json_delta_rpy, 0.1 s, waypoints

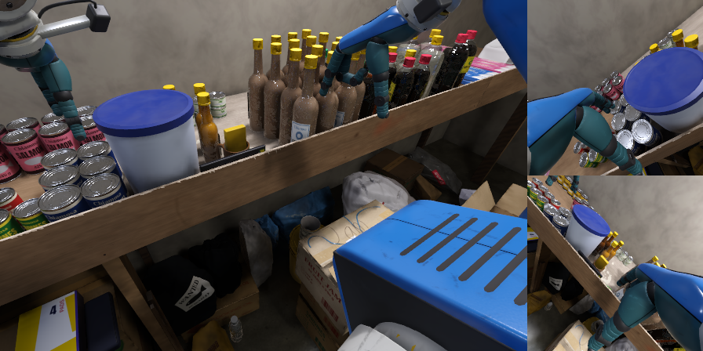R 347 -438 297, 0 0 -100, 100 0 0, 71, tips 15 -12 123, 16 105 124, 6 43 76. L 609 -63 281, 0 0 -100, -100 0 0, 96, tips 15 12 123, 21 -106 124, 4 -106 125. Base. Head -40 39. Camera 119 -58 471, 60 -50 -63, -64 -77 0

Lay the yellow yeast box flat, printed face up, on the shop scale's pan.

{"right": {"position": {"x": 8.3, "y": 4.4, "z": -4.6}, "rotation": {"roll": -0.6, "pitch": -0.7, "yaw": 1.5}, "grip": 0.59, "thumb": {"thumb_x": 0.0, "thumb_y": 11.1, "thumb_z": 1.0}, "index": {"index_x": 0.0, "index_y": -9.9, "index_z": 0.9}, "middle": {"middle_x": -0.3, "middle_y": 0.8, "middle_z": -1.9}}, "left": {"position": {"x": 0.4, "y": 0.2, "z": -0.1}, "rotation": {"roll": -0.1, "pitch": -0.1, "yaw": 0.0}}}
